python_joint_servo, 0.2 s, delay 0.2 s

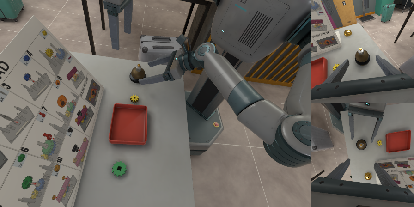R joints 124 50 -114 116 -69 84 123, 524 -271 191, 0 0 -100, 89 46 0, 95. L joints 81 14 -99 129 -149 60 -113, 461 -183 49, 34 -68 -64, -89 -45 0, 106. Torso joints 653. Base. Camera 856 138 553, -50 -30 -81, -69 71 16
right.servo_j([2.171, 0.866, -1.992, 2.018, -1.208, 1.458, 2.145])
right.gripper.move(0.095)
left.servo_j([1.409, 0.241, -1.735, 2.247, -2.603, 1.049, -1.981])
left.gripper.move(0.106)
torso.move(0.653)
base.move(0.000, 0.000, 0.000)

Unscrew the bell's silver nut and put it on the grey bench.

right.servo_j([2.114, 0.785, -2.075, 2.199, -1.320, 1.274, 2.714])
right.gripper.move(0.046)
left.servo_j([1.409, 0.241, -1.735, 2.244, -2.602, 1.048, -1.980])
